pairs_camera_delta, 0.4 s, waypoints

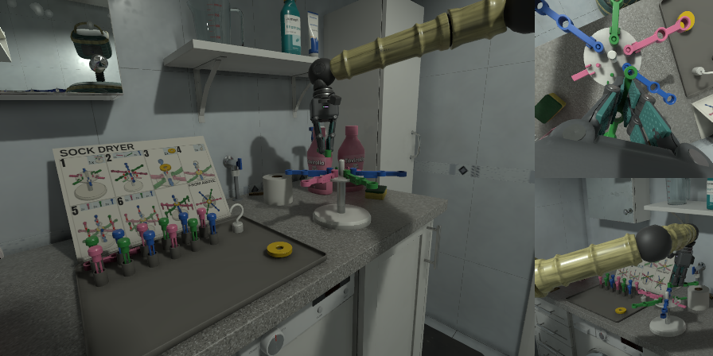R 180 -95 809, 4 100 -1, -100 4 3, 11. Base. Camera 307, -5 -97 -22

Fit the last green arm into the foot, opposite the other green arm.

position x=+22 y=+14 z=+17 rotation rx=-0.4 ry=-10.9 rz=-2.7 grip=-11 | base forward=+0 left=+0 turn_left=+0.0
